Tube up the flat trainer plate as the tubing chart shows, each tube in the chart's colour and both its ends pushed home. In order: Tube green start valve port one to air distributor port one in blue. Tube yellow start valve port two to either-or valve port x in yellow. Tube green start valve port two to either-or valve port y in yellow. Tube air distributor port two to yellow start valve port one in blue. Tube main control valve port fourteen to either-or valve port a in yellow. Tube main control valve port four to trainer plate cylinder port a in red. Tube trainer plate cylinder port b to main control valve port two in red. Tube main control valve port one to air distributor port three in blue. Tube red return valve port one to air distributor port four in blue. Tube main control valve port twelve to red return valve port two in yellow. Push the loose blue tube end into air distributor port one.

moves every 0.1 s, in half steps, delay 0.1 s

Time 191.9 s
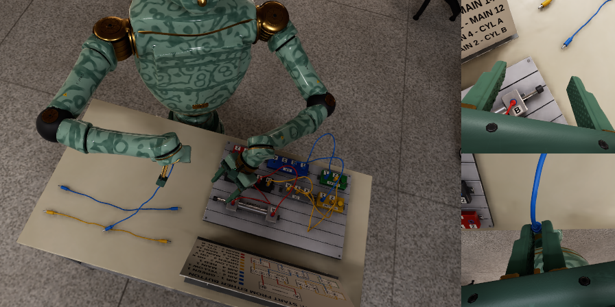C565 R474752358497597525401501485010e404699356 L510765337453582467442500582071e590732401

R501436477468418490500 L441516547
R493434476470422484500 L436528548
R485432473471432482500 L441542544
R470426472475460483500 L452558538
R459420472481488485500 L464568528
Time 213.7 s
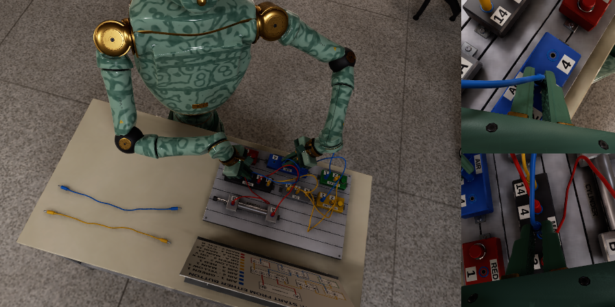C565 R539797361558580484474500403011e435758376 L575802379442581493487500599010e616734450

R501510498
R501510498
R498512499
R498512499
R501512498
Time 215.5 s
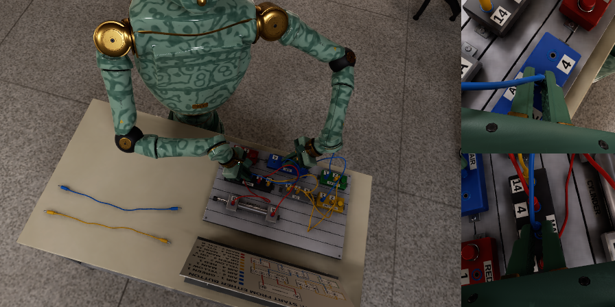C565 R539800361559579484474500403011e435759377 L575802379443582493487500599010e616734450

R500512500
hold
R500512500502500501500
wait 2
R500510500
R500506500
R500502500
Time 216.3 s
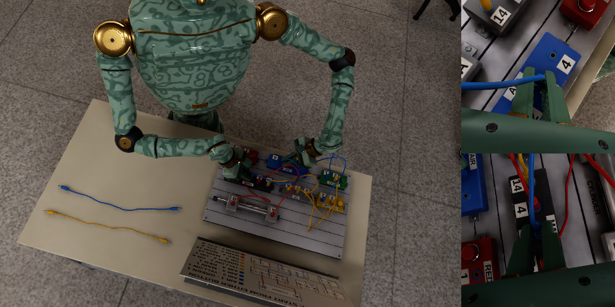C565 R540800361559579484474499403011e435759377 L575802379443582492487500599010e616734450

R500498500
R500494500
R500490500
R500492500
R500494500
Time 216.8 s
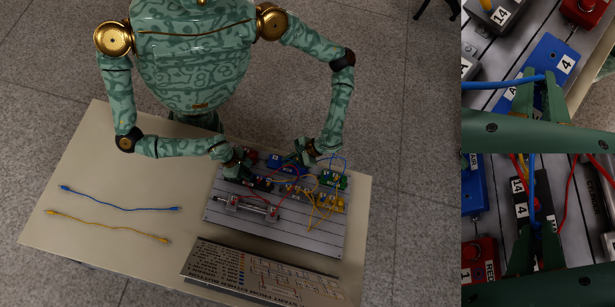C565 R539799361558580484474500403011e435758377 L575802379443582493487500599010e616734450

hold
hold
hold
R500494500
R500486500
R501478498
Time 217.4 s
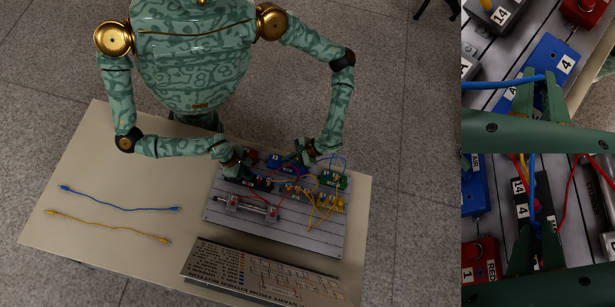C565 R539797361558580484474500403011e435758376 L575802379443582493487500599010e616734450

R501472498
R502472501
R500476500
R500480500
R500486500
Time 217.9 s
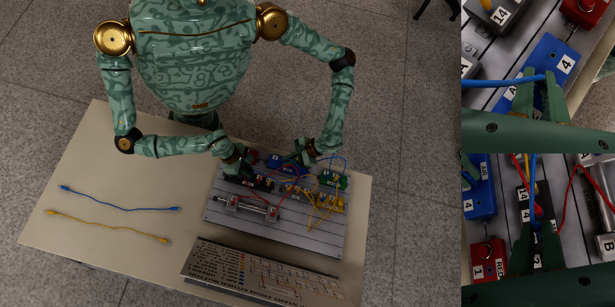C565 R539790361558580484474500403011e436756374 L575802379443582493487500599010e616734450

hold
hold
hold
R498514499
R498526499
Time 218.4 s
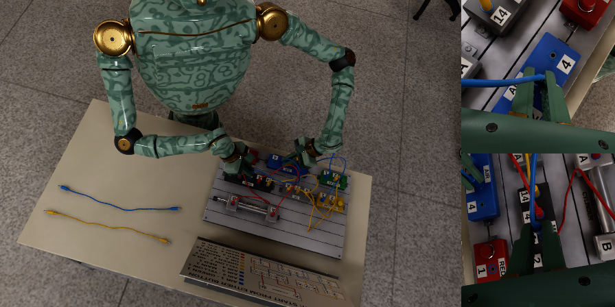C565 R539790361558580484474500403011e436756374 L575802379443582493487500599010e616734450

R498528499499500497500
R498522499
R498512499
hold
R500502500
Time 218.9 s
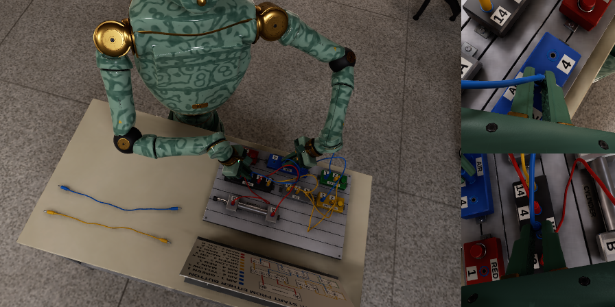C565 R539795361559579484474500403011e435758376 L575802379443582493487500599010e616734450

hold
hold
R501502503
R502506504
R502508501
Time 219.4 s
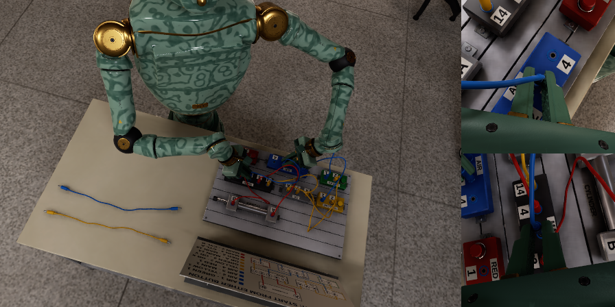C565 R539796361559579484474500403011e435758376 L575802379443582493487500599010e616734450

R500510500
R500510500
R500510500
R500512500
R500512500
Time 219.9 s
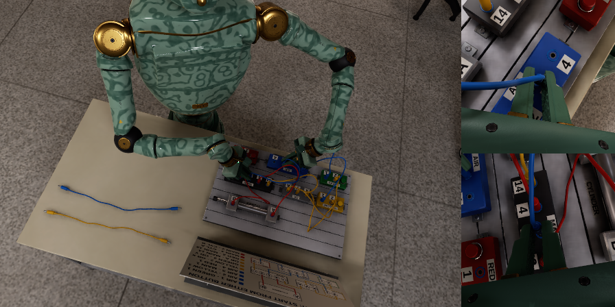C565 R539799361559579484474500403011e435759377 L575802379443582493487500599010e616734450

R502512501
R500512500
R500512500
R500516500
R500522500
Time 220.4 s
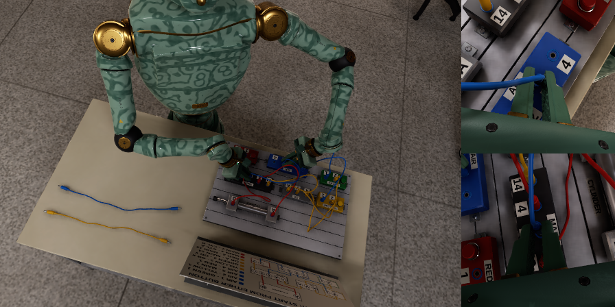C565 R539800361560578484474500403011e435759378 L575802379443582492487500599010e616734450

R500526500
R503494499500500500500
R501484498500500500500
hold
hold
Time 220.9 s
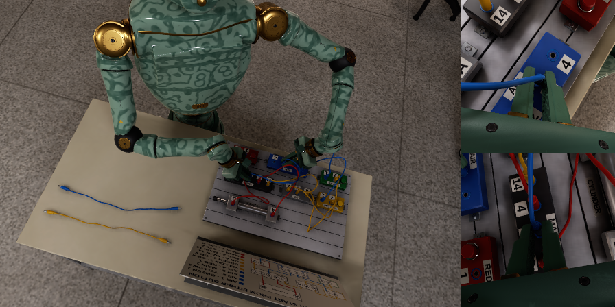C565 R539800361560578484474500403011e435759378 L575802379443582493487500599010e616734450

hold
hold
R499506502502500501500
R499510502
R500508500
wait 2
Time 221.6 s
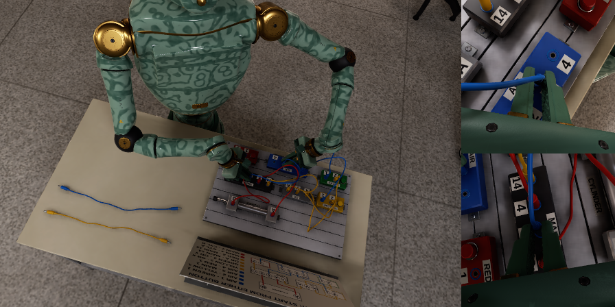C565 R539801361560579484474500403011e434760378 L575802379443582493487500599010e616734450

R500502500
R500498500
R500492500
R500488500
R500488500
R500488500
R500490500
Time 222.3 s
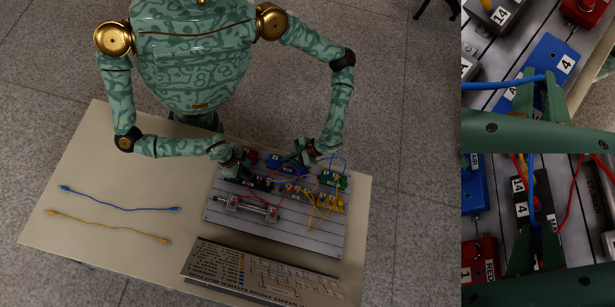C565 R539799361560579484474500403011e435759377 L575802379443582493487500599010e616734450

R500494500
hold
hold
hold
R503502499
R503506499499500497500
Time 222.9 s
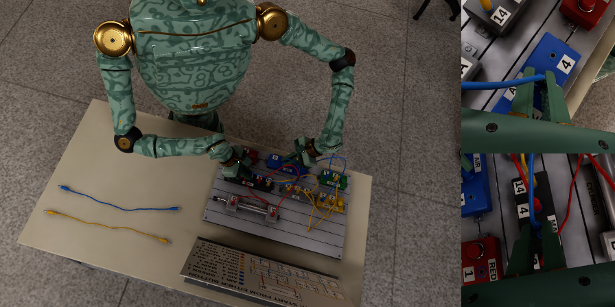C565 R539798361560579484474500403011e435759377 L575802379443582493487500599010e616734450

R506508499
R506508499499500497500
R506508499499500497500
R503510499
R503510499
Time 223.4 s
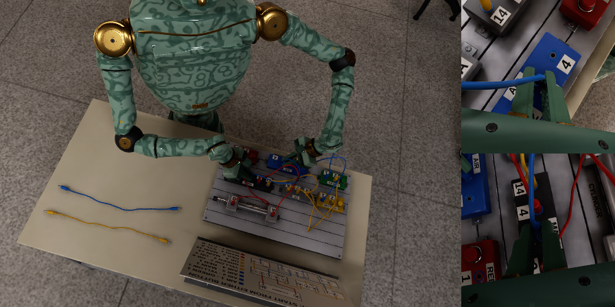C565 R540800361561577484474501403011e435760378 L575802379443582493487500599010e616734450

R501512498
R501518498
R501522498502500501500
R501500498500500500500
R500500500501500503500
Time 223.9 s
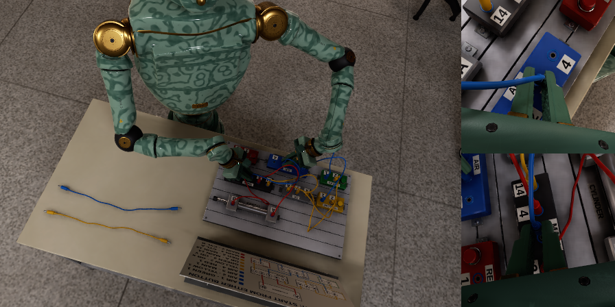C565 R541800361563576484474501403011e435760379 L575802379443582492487500599010e616734450

hold
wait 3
R500502500
R500506500502500501500
R500510500
R500512500
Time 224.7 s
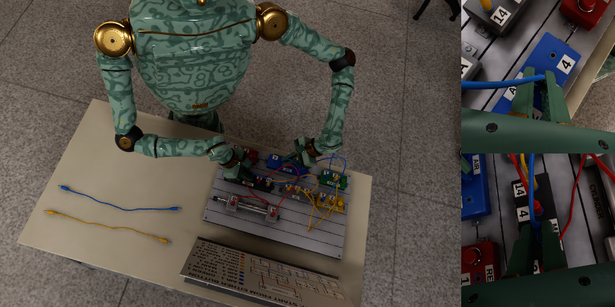C565 R541800361562577484474501403011e435760378 L575802379443582492487500599010e616734450

hold
hold
R501500498500500500500
hold
hold
hold
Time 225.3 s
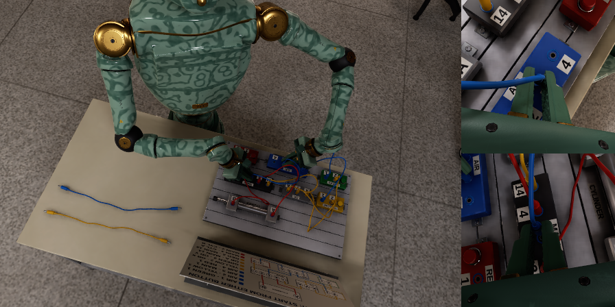C565 R541800361563576484474501403011e435760378 L575802379443582493487500599010e616734450

R500500500500500500513 L501496498
L501492498
L501486498
L501480498
L501474498
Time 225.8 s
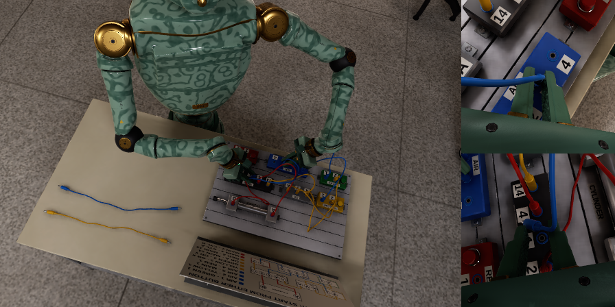C565 R541800361563576484474501403024e435760378 L575801379443582493487500599010e617734450

L501470498
L497460498
L489444498
L482422498
L478408497
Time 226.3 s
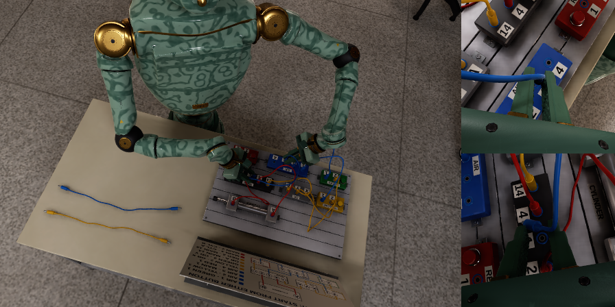C565 R541800361563576484474501403024e435760378 L573789378443582492487500599010e619728451

L477402494
L477402494500500500500
L479400495502490497500
L484398499503474488500
L489390505509462470500
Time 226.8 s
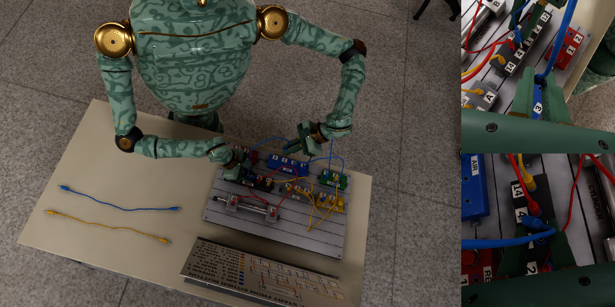C565 R541801360562577484474501403024e434760378 L566764374434574489482499598010e621721451

L491506513496508499500 B500500500
L492564497
L508534488500502514500
hold
hold
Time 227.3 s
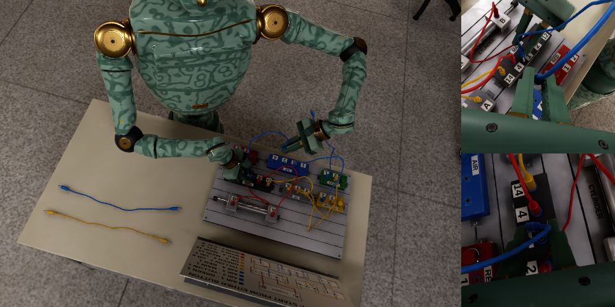C565 R541801360562577484474501403024e435760378 L565763374433573488480498598010e621721450

L497500505
hold
hold
hold
hold
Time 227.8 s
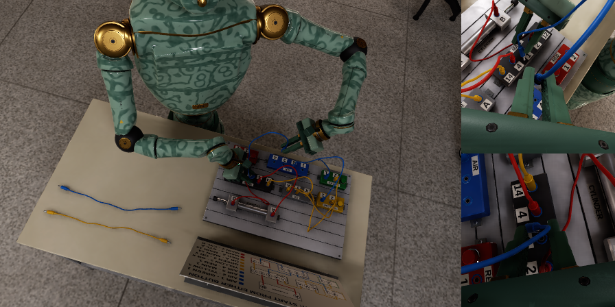C565 R541800360563576484474501403024e435760378 L565763374433573488480498598010e621721451

hold
hold
hold
hold
hold
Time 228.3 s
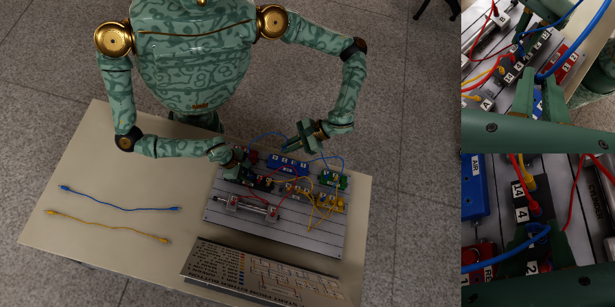C565 R541800360563576484474501403024e434760378 L565763374433573488480498598010e621722451

hold
hold
hold
hold
hold
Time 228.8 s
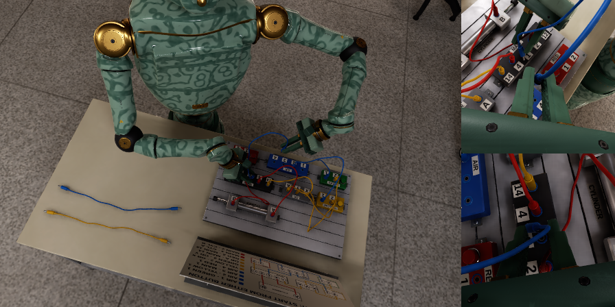C565 R541800361563576484474501403024e434760378 L565763375433573488480498598010e621722451

hold
hold
hold
hold
hold
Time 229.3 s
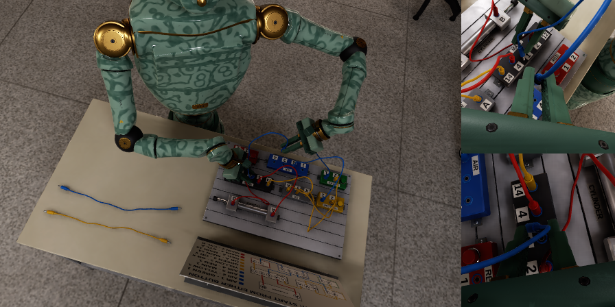C565 R541800361563576484474501403024e434760378 L565763374433573488480498598010e621722451

hold
hold
hold
hold
hold
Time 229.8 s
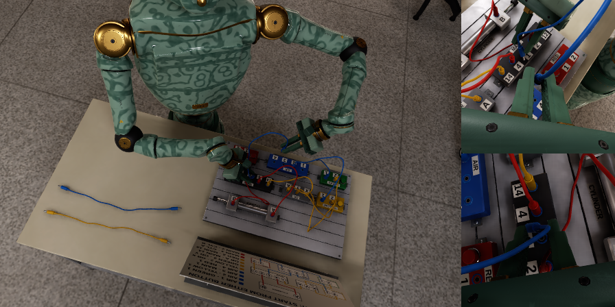C565 R541800360563576484474501403024e434760378 L565763374433573488480498598010e621722451

hold
hold
hold
hold
hold
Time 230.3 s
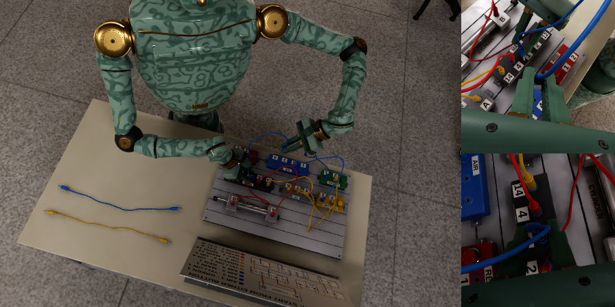C565 R541800360563576484474501403024e434760378 L565763374433573488480498598010e621722451

hold
hold
hold
hold
hold
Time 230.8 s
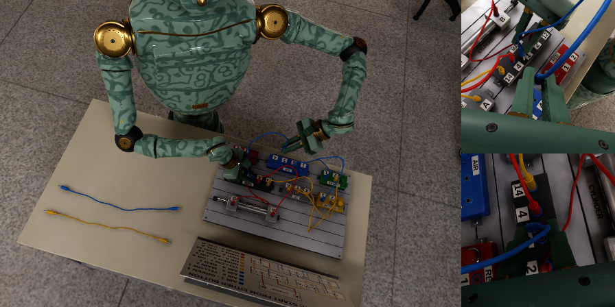C565 R541800360563576484474501403024e434760378 L565763374433573488480498598010e621722451

hold
hold
hold
hold
hold
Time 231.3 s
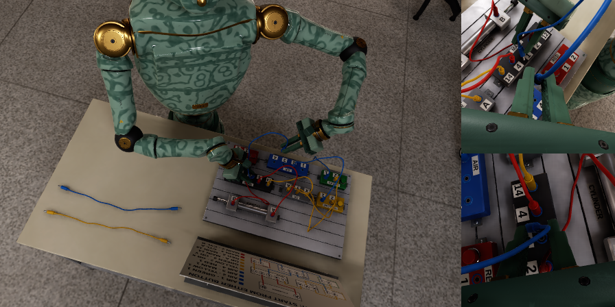C565 R541800360563576484474501403024e434760378 L565763374433573488480498598010e621722451

hold
hold
hold
hold
hold
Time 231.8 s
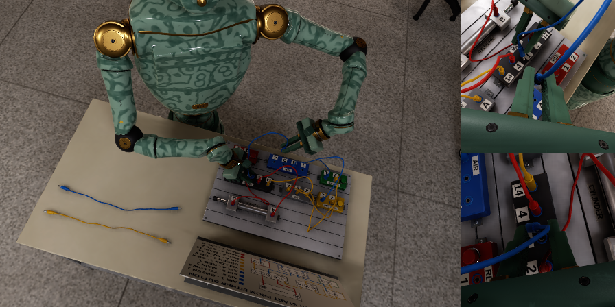C565 R541800360563576484474501403024e434760378 L565763374433573488480498598010e621722451

hold
hold
hold
hold
hold
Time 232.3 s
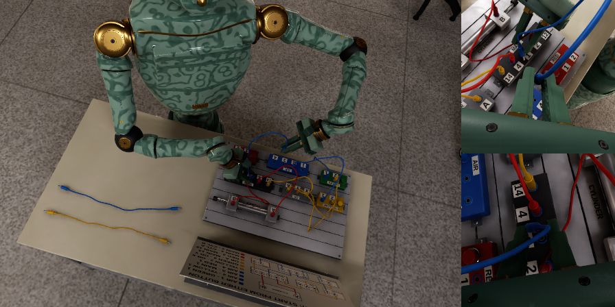C565 R541800360563576484474501403024e434760378 L565763374433573488480498598010e621722451

hold
hold
hold
hold
hold
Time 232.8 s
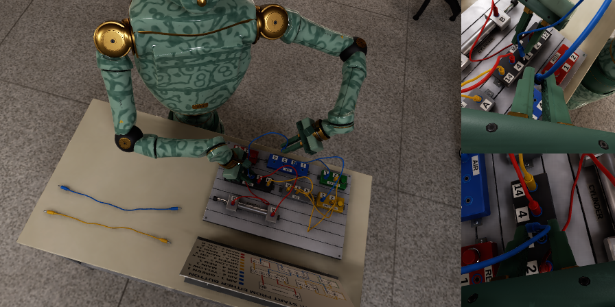C565 R541800360563576484474501403024e434760378 L565763374433573488480498598010e621722451

hold
hold
hold
hold
hold
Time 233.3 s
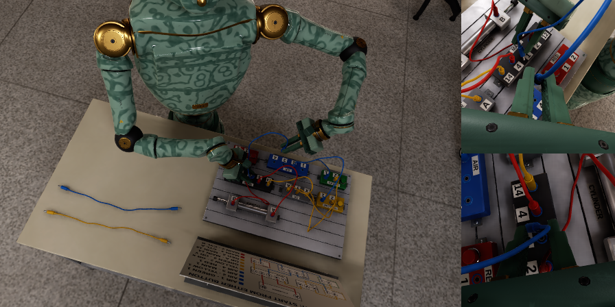C565 R541800360563576484474501403024e434760378 L565763374433573488480498598010e621722451

hold
hold
hold
hold
hold
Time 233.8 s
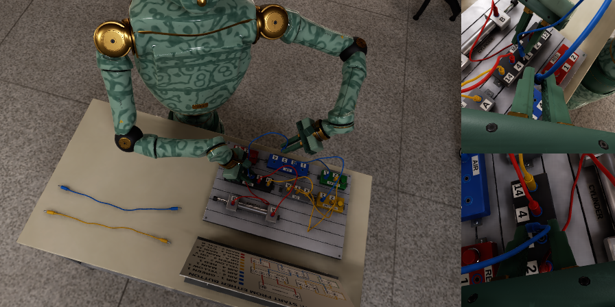C565 R541800360563576484474501403024e434760378 L565763374433573488480498598010e621722451

hold
hold
hold
hold
hold
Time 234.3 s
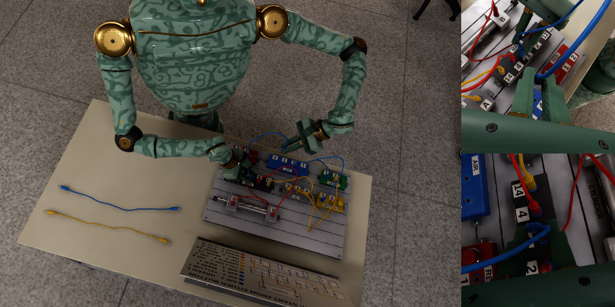C565 R541800360563576484474501403024e434760378 L565763374433573488480498598010e621722451

hold
hold
hold
hold
hold
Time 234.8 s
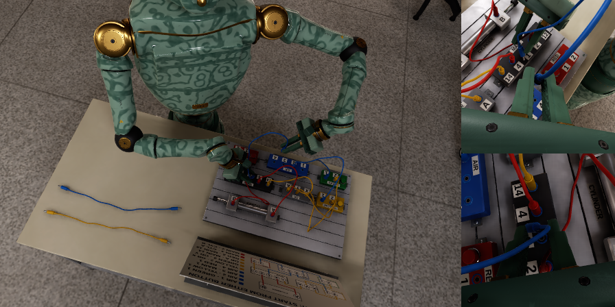C565 R541800360563576484474501403024e434760378 L565763374433573488480498598010e621722451

hold
hold
hold
hold
hold
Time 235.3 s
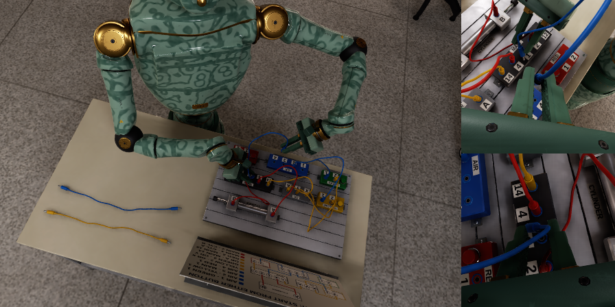C565 R541800360563576484474501403024e434760378 L565763374433573488480498598010e621722451

R485482504 L492472497
R469462510 L485444494
R452442513 L478420493501500496500
R439432514 L474406489501500491500
R426436512501498503500 L473402486503502485500
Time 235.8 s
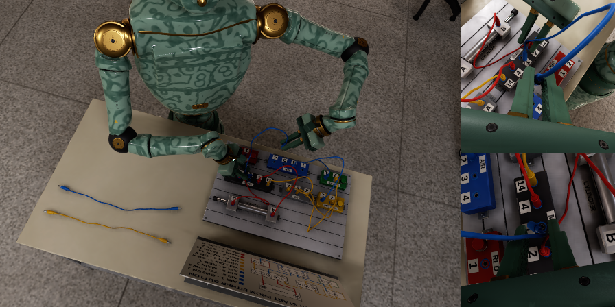C565 R535793362563576484474501403024e428759377 L562752373434574487479498598010e621719448

R412446508501496503500 L474404489506502477500
R404458502501496503500 L474404489506500473500
R399468499501496503500 L471404490504498473500
R399476496501496503500 L468406490505488475500
R397482495501496506500 L464408492508474474500
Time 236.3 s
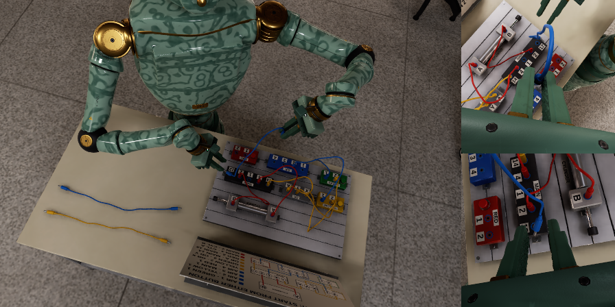C565 R507778363562577485476500403024e400749374 L554722369453588491477498597010e616704425

R395486494501494506500 L455410496508464474500
R394488493 L446416497508458474500
R394490493501496503500 L436426502510454475500
R395490491501496503500 L425436507512454479500
R395490491502496504500 L416454510512454482500
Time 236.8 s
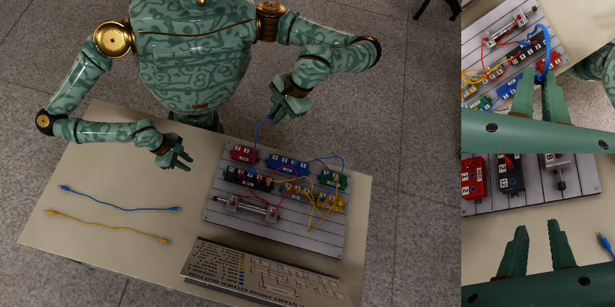C565 R481775360560579488480500402024e378738382 L541702368478597487446499584010e605680413

R395490491501496506500 L407472512512454486500
R397490490499496504500 L402490513506452495500
R399490492501496503500 L399504506500452500500
R408492493501496503500 L402516491499454502500
R421492492501496503500 L404524478499454502500
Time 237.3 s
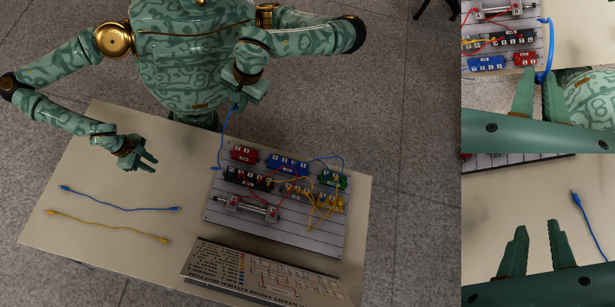C565 R450772357558581490483500401024e356713401 L513696369495599490412500548010e576656403

R441494494 L409530462498452503500e409492470
R460498495500500500540 L415536451498452503500e408504468
R491508492500506500540 L423540442498454503500e408512468
R516518487500514500540 L429542437496454502500
R535528480500522500540 L438542435496454502500
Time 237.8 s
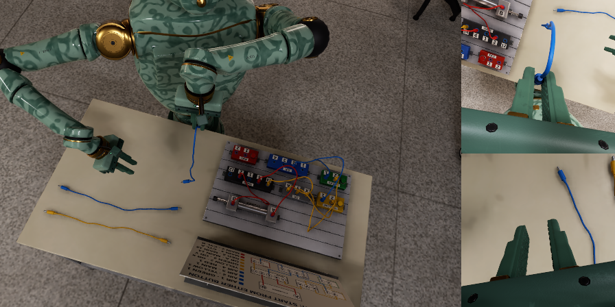C565 R439771355557582489482500402024e354708405 L491704358500599488400501508010e555655397

R543538476500528500540 L444540437498460503500e421546470
R544544474500532500524 L456534448498474503500e439556468
R542548478500532500500 L468526461499488502500e455550477
R534548482500530500500 L482512480e477532487
R522544489500526500500 L496504495e496510495
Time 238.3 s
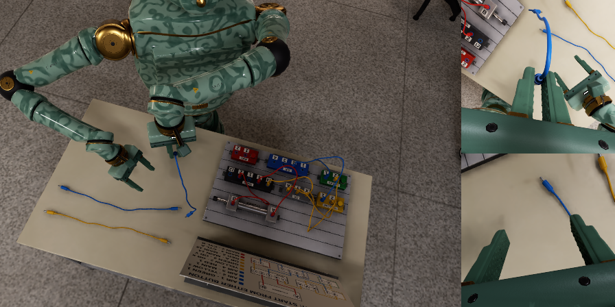C565 R450784348552582475456500410071e361725396 L477714342504599488403501477010e534667389

R513536495498518499500 Le504502498
R507526497497512501500
R503514499500508500500
hold
hold
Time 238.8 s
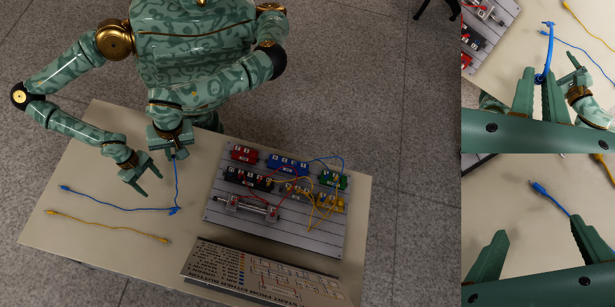C565 R453792347548582468444501417071e363730396 L477714341503599488403500477010e534667389

hold
hold
hold
R499498502
hold
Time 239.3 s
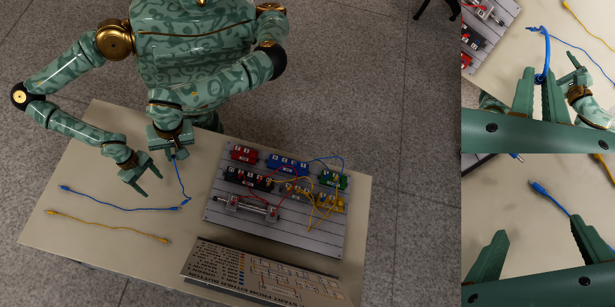C565 R453792347548582468444500417071e363730396 L477714341503599488403500478010e534667389

R501498503
hold
hold
hold
hold
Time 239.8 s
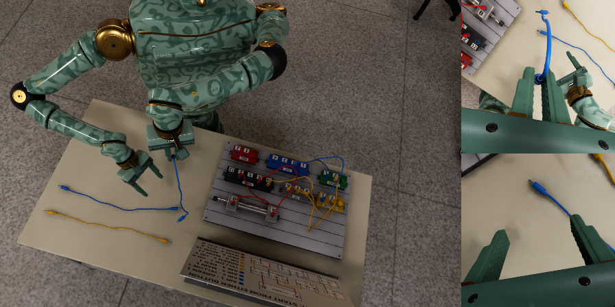C565 R453791347548582468444500417071e363730396 L477714341503599488403500478010e534667389

hold
hold
hold
hold
hold
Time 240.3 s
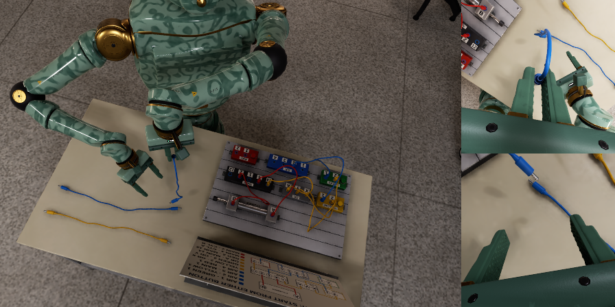C565 R453792347548582468444500417071e363730396 L477714341503599488403500478010e534667389

hold
hold
hold
hold
hold
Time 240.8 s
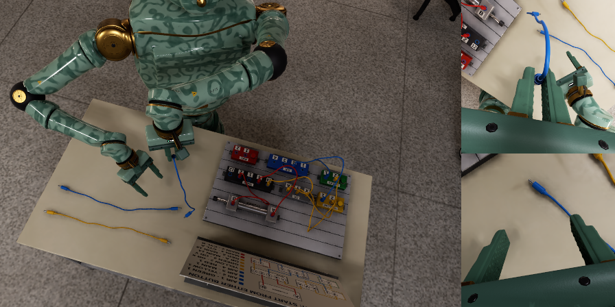C565 R453792347548582468444500417071e363730396 L477714341503599488403500478010e534667389

hold
hold
hold
hold
hold
